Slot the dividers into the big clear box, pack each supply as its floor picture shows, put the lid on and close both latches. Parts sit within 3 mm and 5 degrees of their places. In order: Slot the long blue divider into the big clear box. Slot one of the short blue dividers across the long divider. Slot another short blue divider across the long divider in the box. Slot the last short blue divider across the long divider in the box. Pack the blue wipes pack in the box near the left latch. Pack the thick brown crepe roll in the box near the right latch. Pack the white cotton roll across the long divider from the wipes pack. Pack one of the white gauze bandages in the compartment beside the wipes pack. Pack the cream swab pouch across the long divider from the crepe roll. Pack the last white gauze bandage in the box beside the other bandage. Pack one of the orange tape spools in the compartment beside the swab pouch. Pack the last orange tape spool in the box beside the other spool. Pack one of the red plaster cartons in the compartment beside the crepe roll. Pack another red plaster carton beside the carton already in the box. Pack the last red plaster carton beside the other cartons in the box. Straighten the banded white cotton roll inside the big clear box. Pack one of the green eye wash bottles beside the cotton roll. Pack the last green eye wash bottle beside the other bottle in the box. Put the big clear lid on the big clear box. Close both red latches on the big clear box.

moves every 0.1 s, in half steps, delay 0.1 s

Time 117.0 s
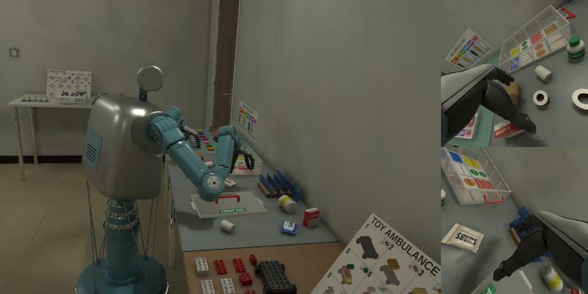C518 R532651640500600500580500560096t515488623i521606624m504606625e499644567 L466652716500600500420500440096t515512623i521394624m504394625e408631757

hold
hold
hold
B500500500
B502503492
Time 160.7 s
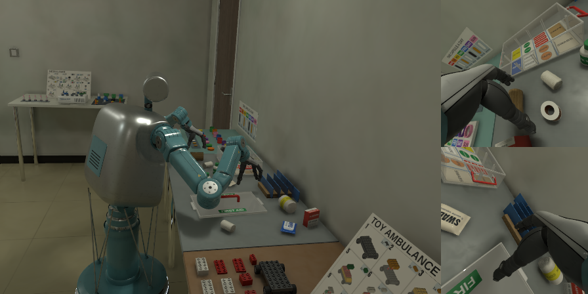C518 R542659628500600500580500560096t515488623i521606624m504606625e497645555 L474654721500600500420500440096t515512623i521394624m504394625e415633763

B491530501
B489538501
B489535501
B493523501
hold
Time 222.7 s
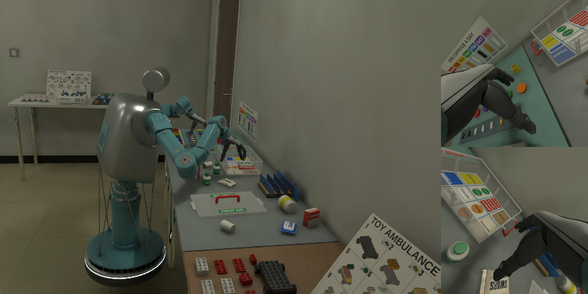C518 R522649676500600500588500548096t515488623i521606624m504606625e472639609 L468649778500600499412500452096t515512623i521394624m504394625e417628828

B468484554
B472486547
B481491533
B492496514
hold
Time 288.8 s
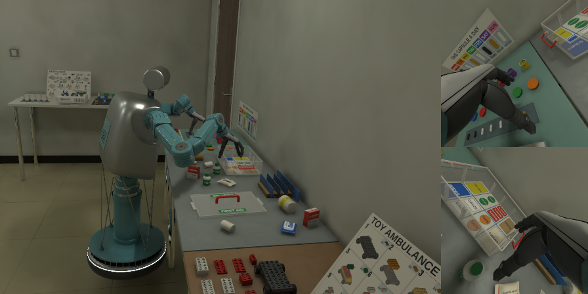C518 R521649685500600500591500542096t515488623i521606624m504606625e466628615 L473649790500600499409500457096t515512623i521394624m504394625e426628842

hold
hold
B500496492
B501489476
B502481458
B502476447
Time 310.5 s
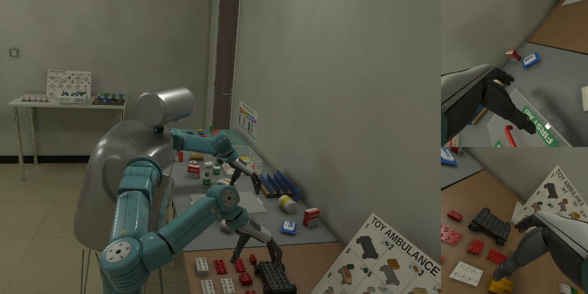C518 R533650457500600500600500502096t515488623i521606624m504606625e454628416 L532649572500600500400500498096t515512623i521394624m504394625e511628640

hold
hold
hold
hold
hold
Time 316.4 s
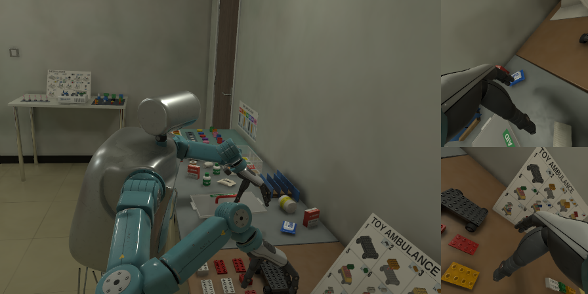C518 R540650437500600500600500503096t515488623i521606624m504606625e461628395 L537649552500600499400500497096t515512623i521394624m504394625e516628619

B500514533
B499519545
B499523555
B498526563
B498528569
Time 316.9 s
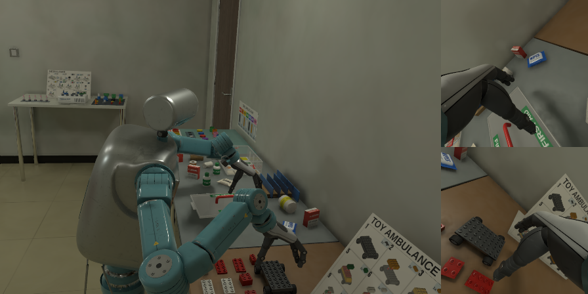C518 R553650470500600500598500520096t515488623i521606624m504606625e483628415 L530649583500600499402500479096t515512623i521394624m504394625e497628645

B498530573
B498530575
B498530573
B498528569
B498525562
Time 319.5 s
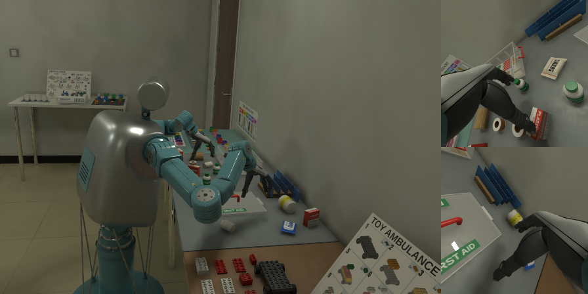C518 R541649577500600500587500550096t515488623i521606624m504606625e492628503 L485649677500600499413500450096t515512623i521394624m504394625e434628726

B514559476
B512554478
B510547481
B509538485
B507528488
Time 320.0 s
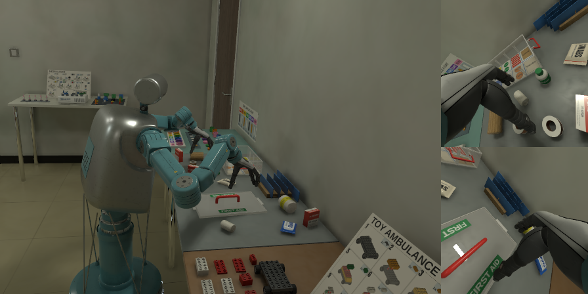C518 R531649594500600500590500543096t515488623i521606624m504606625e476628524 L483649698500600499410500457096t515512623i521394624m504394625e435628750

B504516493
B501506497
hold
hold
hold
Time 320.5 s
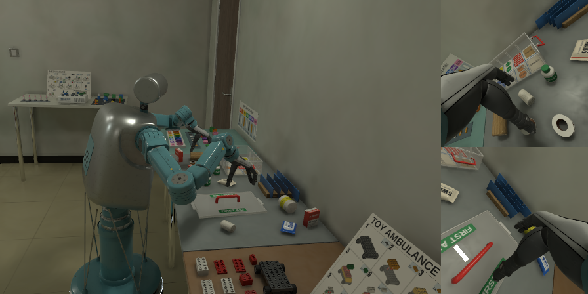C518 R530649596500600500591500542096t515488623i521606624m504606625e474628526 L483649701500600499409500458096t515512623i521394624m504394625e436628754

hold
B501499498
B504490489
B510477473
B516464458
B519456450
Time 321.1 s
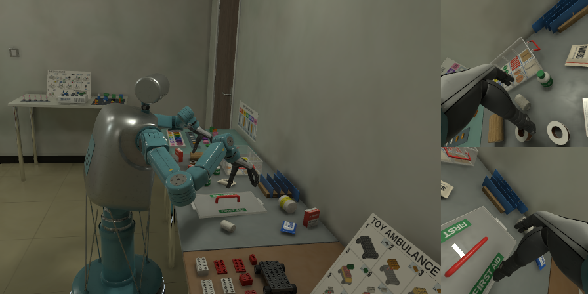C518 R534649578500600499594500535096t515488623i521606624m504606625e473628513 L495649687500600499406500465096t515512623i521394624m504394625e452628743

B519456450
B516463458
B511476472
B504491489
hold
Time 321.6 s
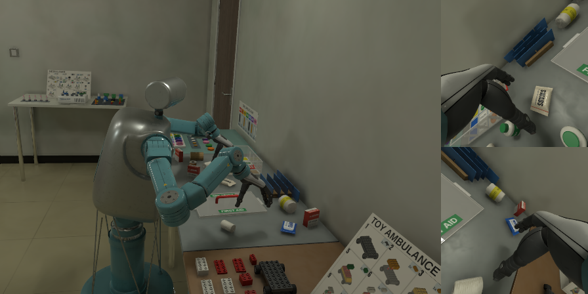C518 R539650546500600500598500522096t515488623i521606624m504606625e470628490 L515649658499600500403499478096t515512623i521394624m504394625e480628720

hold
hold
hold
hold
hold
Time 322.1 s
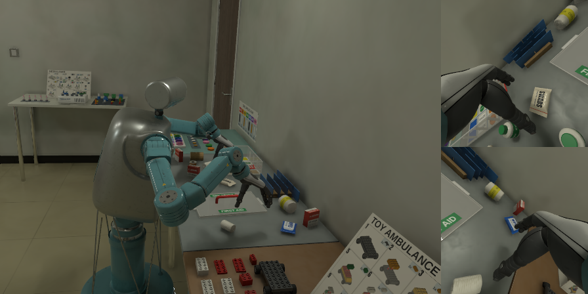C518 R538649548500600500597500522096t515488623i521606624m504606625e470628491 L514649660500600499403500477096t515512623i521394624m504394625e479628721

B500495500
B499482500
B499466499
B499454498
B499451498
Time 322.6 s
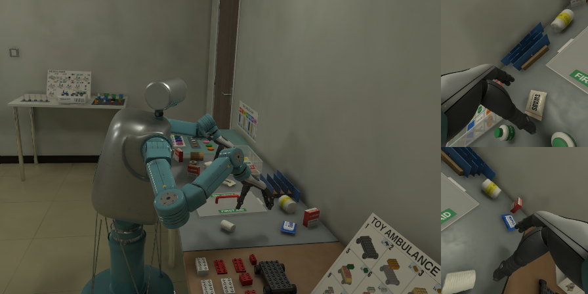C518 R540649538500600499597500522096t515488623i521606624m504606625e472628478 L516649650500600499403500478096t515512623i521394624m504394625e482628708

B499457499
B499470500
B499487500
hold
hold
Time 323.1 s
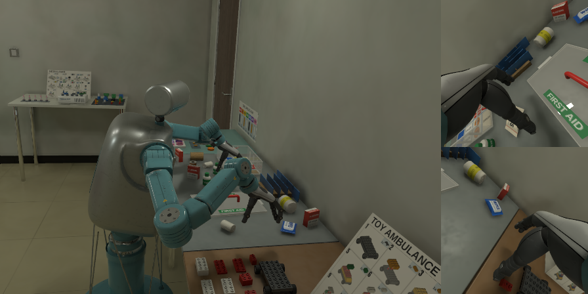C518 R543650521500600500598500522096t515488623i521606624m504606625e474628464 L519649633500600499402500478096t515512623i521394624m504394625e485628695

hold
hold
hold
hold
B500496500
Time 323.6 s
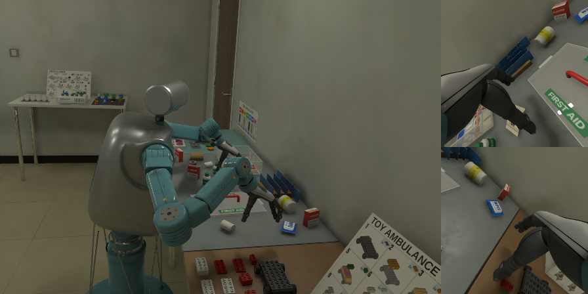C518 R543649521500600500598500522096t515488623i521606624m504606625e474628465 L519649633500600499402500478096t515512623i521394624m504394625e485628695

B501485500
B501472501
B501467501
B501473501
hold
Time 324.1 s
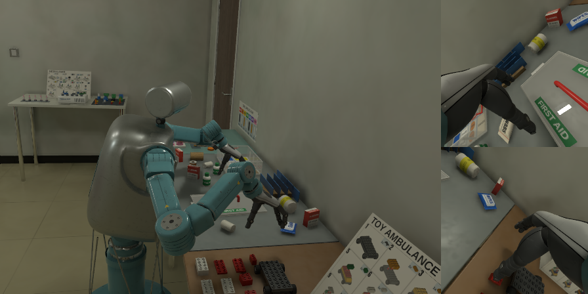C518 R547650508500600500598500522096t515488623i521606624m504606625e478628453 L523649620500600500403500478096t515512623i521394624m504394625e488628683

hold
hold
hold
hold
hold
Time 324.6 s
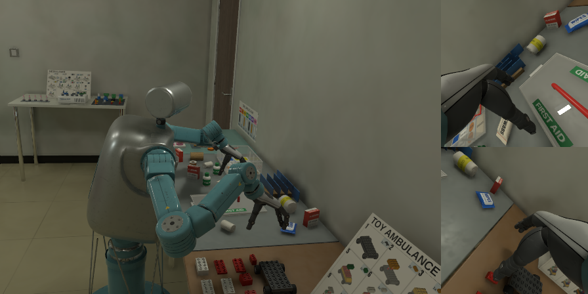C518 R547650509500600500597500522096t515488623i521606624m504606625e478628453 L522649621500600499403500478096t515512623i521394624m504394625e488628683

hold
B501495500
B502483501
B504472501
B505470501
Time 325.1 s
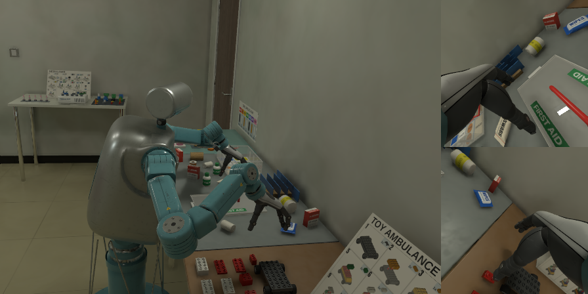C518 R549649503500600499597500522096t515488623i521606624m504606625e481628447 L524649616500600499403500477096t515512623i521394624m504394625e490628677

B503480501
hold
hold
hold
hold
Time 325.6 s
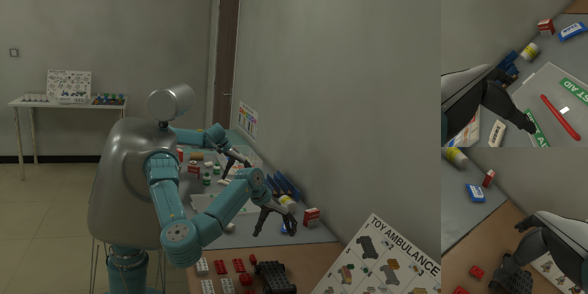C518 R551649499500600500597500523096t515488623i521606624m504606625e483628442 L526649611500600499403500477096t515512623i521394624m504394625e491628672

hold
hold
B500499500
B499490500
B498477499
B497467499
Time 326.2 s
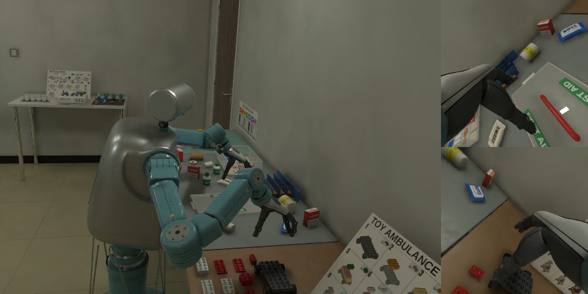C518 R552649495500600499597500523096t515488623i521606624m504606625e483628438 L527649607500600499403500477096t515512623i521394624m504394625e492628668

B496468499
B497479499
hold
hold
hold
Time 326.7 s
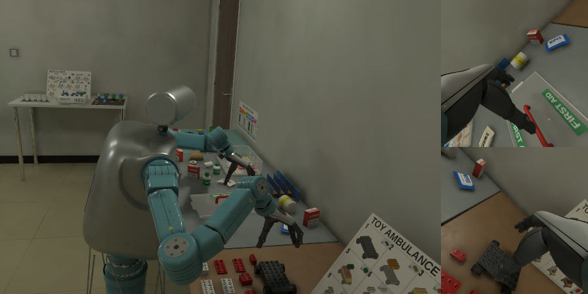C518 R553650484500600500597500522096t515488623i521606624m504606625e484628428 L528649596500600499403500478096t515512623i521394624m504394625e493628658

hold
hold
hold
B500499500
B501490500
B501477500
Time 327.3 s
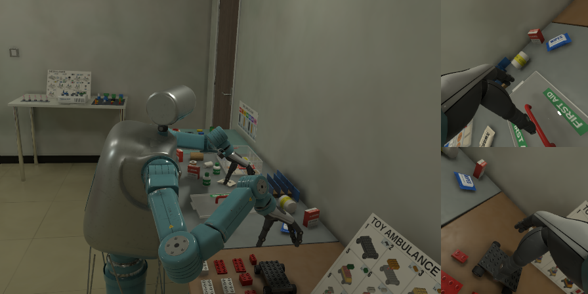C518 R553649484500600499597500522096t515488623i521606624m504606625e484628427 L528649597500600499403500478096t515512623i521394624m504394625e494628657

B502468500
B502470500
B501483500
hold
hold
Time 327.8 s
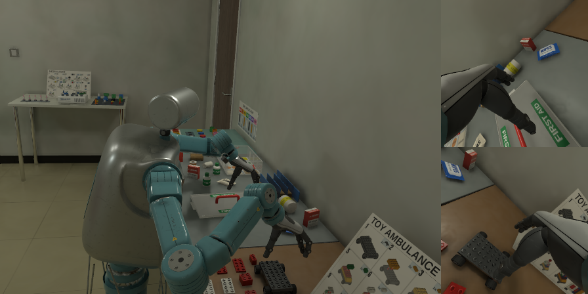C518 R556650472500600500597500522096t515488623i521606624m504606625e488628416 L532649584500600500403500478096t515512623i521394624m504394625e497628646

hold
hold
hold
hold
B498502497
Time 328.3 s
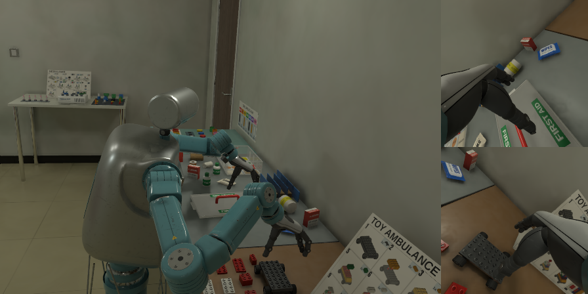C518 R556649473500600500597500522096t515488623i521606624m504606625e487628416 L532649585500600499403500478096t515512623i521394624m504394625e497628647

B492511487
B484524472
B476535458
B472541451
B472541451
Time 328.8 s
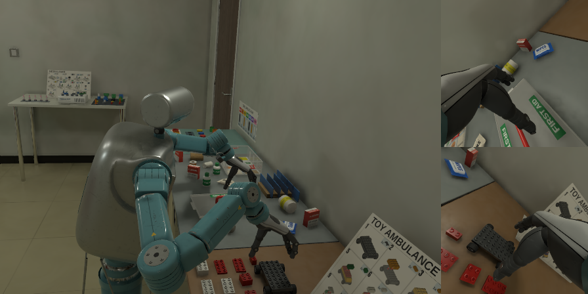C518 R535649469500600500599500511096t515488623i521606624m504606625e460628421 L524649583500600499401500489096t515512623i521394624m504394625e497628649

B476534458
B484523472
B494509488
hold
hold
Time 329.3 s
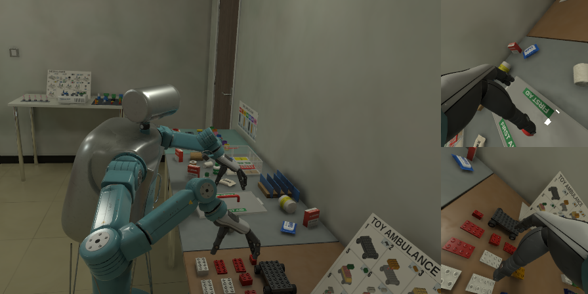C518 R519650468500600500600500502096t515488623i521606624m504606625e440628427 L518649583500600499400500498096t515512623i521394624m504394625e497628650

hold
hold
hold
hold
B499504500
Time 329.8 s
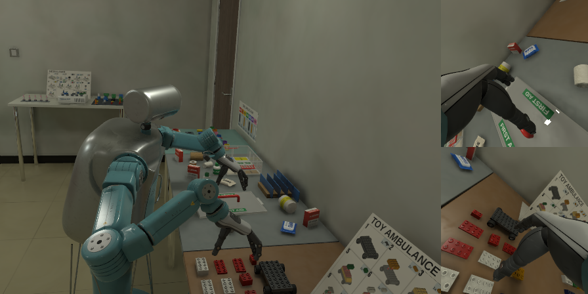C518 R519650468500600500600500502096t515488623i521606624m504606625e441628427 L519649583500600499400500498096t515512623i521394624m504394625e497628650

B497516500
B495528500
B494531500
B496522500
hold
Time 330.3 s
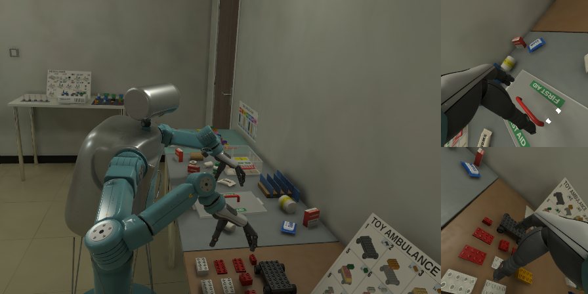C518 R517649480500600499600500502096t515488623i521606624m504606625e438628439 L516649595500600499400500498096t515512623i521394624m504394625e495628662

hold
hold
hold
hold
hold
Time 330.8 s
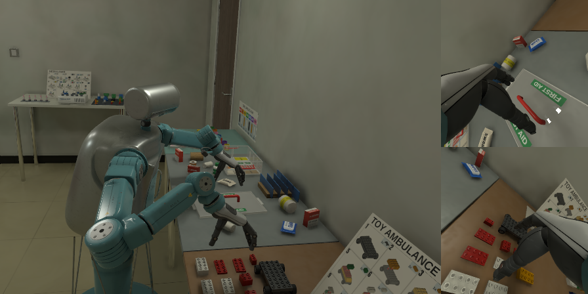C518 R517650479500600500600500502096t515488623i521606624m504606625e438628438 L516649594500600499400500498096t515512623i521394624m504394625e495628662

hold
B500507508
B499519522
B499533537
B498545551
B497553561
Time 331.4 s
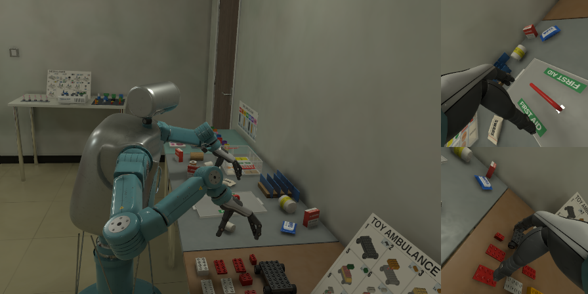C518 R525650505500600500599500512096t515488623i521606624m504606625e451628456 L512649619500600500401500488096t515512623i521394624m504394625e484628684

B496557566
B495558567
B496555564
B497549557
B498539545
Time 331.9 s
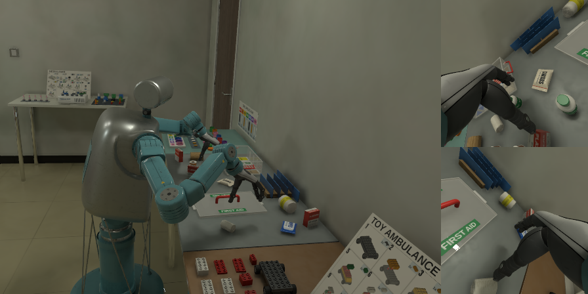C518 R533649573500600499593501538096t515488623i521606624m504606625e473628503 L490649680500600499407500462096t515512623i521394624m504394625e449628732

B498526531
B499512515
hold
hold
hold
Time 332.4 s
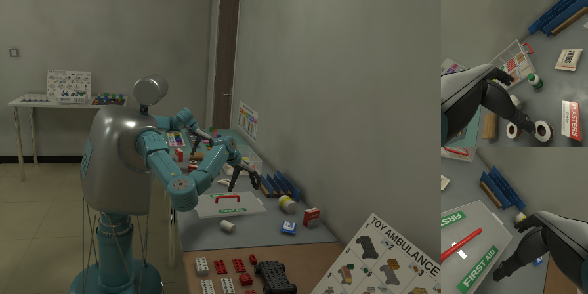C518 R532650583500600500591500541096t515488623i521606624m504606625e476628514 L486649688500600499409500459096t515512623i521394624m504394625e439628741

hold
hold
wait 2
B503506502
B507516506
B511527510
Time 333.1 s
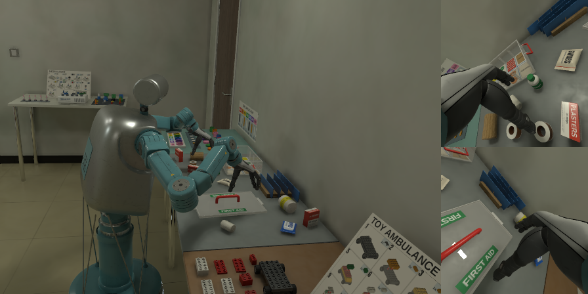C518 R532650585500600500591500542096t515488623i521606624m504606625e477628518 L485649690500600500409500458096t515512623i521394624m504394625e438628745

B514536514
B517543516
B520549518
B522555520
B524559522
